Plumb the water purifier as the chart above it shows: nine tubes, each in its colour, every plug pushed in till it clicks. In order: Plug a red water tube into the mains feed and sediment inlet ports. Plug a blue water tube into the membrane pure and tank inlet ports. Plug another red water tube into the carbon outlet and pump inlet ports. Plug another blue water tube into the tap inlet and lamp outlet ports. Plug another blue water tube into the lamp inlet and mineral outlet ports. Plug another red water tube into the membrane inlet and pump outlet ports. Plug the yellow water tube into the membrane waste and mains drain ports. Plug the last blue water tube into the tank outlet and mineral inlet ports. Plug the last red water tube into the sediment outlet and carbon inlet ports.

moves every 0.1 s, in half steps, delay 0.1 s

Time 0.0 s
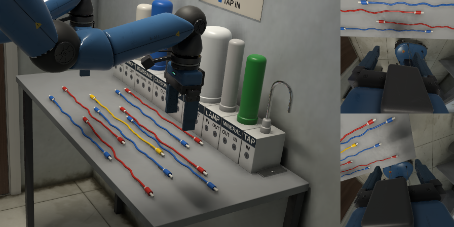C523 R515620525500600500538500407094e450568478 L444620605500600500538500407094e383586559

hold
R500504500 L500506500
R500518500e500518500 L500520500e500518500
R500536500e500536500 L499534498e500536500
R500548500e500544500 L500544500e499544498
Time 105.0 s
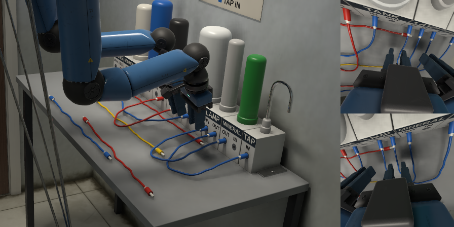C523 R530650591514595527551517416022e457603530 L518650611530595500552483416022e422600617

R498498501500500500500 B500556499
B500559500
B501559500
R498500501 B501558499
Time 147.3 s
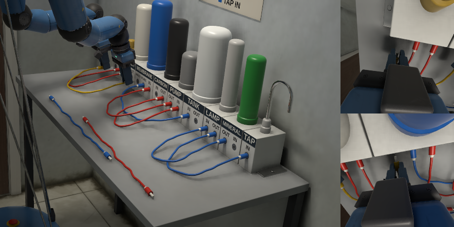C523 R474662704522597513552500415012e436592621 L448663745522597513552500415013e377602681

L493534504
L495530503
L497524502502500499514
L497514499500500500509
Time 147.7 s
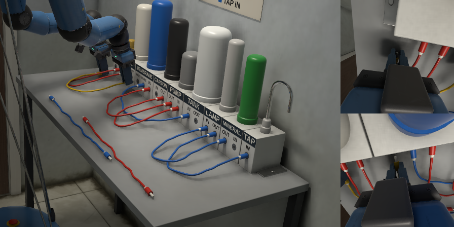C523 R474662704522597513552500415012e436592621 L447669746522597513552500415013e377602682

L499506498
L500502500
hold
hold
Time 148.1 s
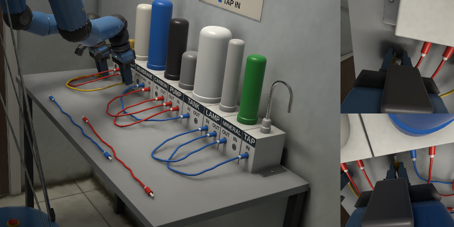C523 R474662704522597513552500415012e436592621 L447672746522597513552500415022e378602682

hold
hold
hold
hold
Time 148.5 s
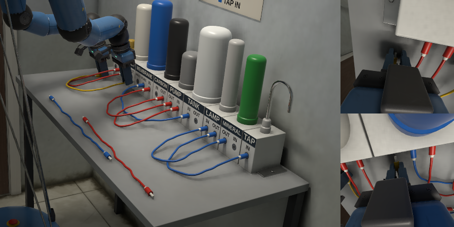C523 R474662704522597513552500415012e436592621 L447672746522597513552500415022e378602682

hold
L496500498
L493500495
L486498492
L481498490
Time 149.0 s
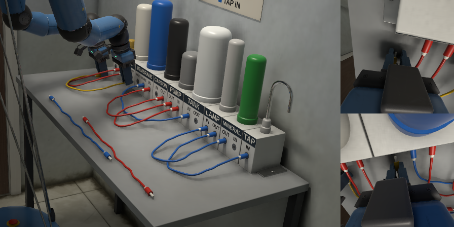C523 R474662704522597513552500415012e436592621 L446672745522597513552500415022e377602681

L478500489
L479500491500500500479
L484500493
L490500494
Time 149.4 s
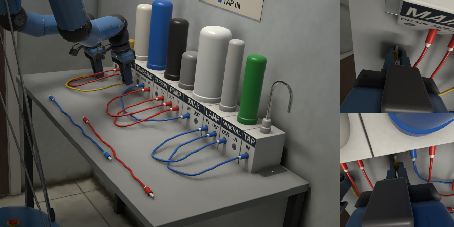C523 R474662704522597513552500415012e436592621 L441671743522597513552500415022e373603678

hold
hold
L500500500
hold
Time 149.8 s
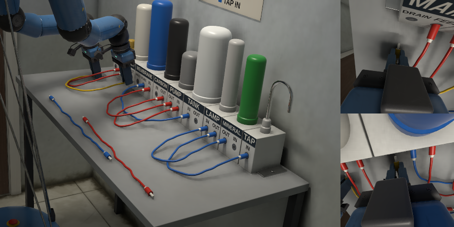C523 R474662704522597513552500415012e436592621 L440671742522597513552500415013e372603677

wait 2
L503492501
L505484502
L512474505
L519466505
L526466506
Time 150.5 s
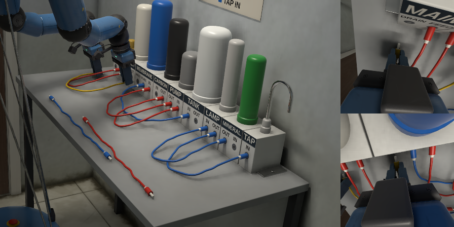C523 R474662704522597513552500415012e436592621 L441668743522597513552500414013e373603678

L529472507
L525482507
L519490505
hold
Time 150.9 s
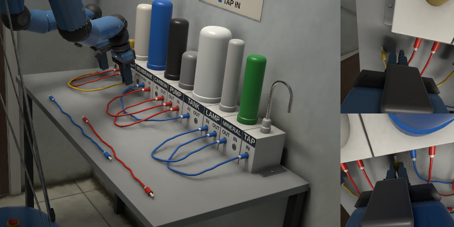C523 R474662704522597513552500415012e436592621 L447662744522597513552500414003e377602681

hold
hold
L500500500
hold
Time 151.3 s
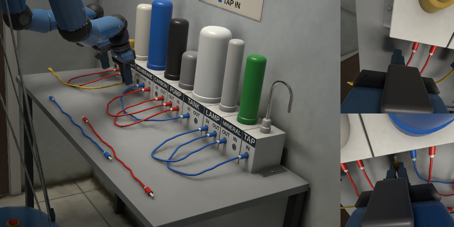C523 R474662704522597513552500415012e436592621 L448662745522597513552500415000e377602682

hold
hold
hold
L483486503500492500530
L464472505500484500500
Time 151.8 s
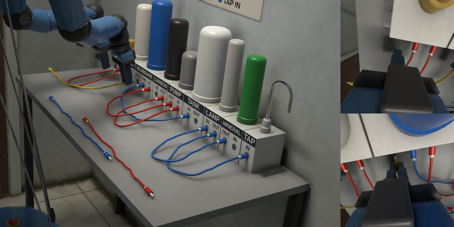C523 R474662704522597513552500415012e436592621 L448662745522597513552500415000e378602682

L440460508500472500500
L425454513500462500500
L426466512500454500500
L435482511500450500500
